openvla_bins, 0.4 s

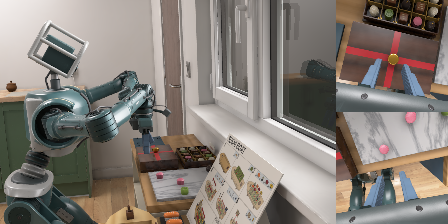R -79 136 1594, 5 98 18, 15 17 -97, 32. L -74 115 1852, 45 87 21, 13 17 -98, 42. Base. Camera 544, -5 -98 -18

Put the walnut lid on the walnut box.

128 128 128 128 128 128 73 123 84 156 124 121 161 97 128 128 128
